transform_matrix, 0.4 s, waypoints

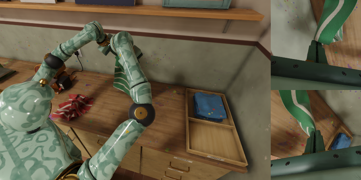R 631 -68 358, 54 7 -84, 82 -27 50, 2. L 673 121 362, 58 -6 -81, -79 21 -58, 2. Base. Camera 162 -432 738, 57 45 -68, 61 -79 -1
right matrix: 0.190 0.823 0.535 0.631 0.960 -0.270 0.074 -0.068 0.205 0.500 -0.842 0.358; gripper: 0.002
left matrix: -0.200 -0.786 0.584 0.673 -0.977 0.206 -0.056 0.121 -0.076 -0.582 -0.809 0.362; gripper: 0.002
base: 0.000 0.000 0.000

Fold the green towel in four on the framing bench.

right matrix: 0.192 0.822 0.536 0.630 0.960 -0.271 0.071 -0.067 0.203 0.501 -0.841 0.358; gripper: 0.001
left matrix: -0.201 -0.785 0.585 0.672 -0.977 0.207 -0.059 0.122 -0.075 -0.584 -0.809 0.362
base: 0.000 0.000 0.002
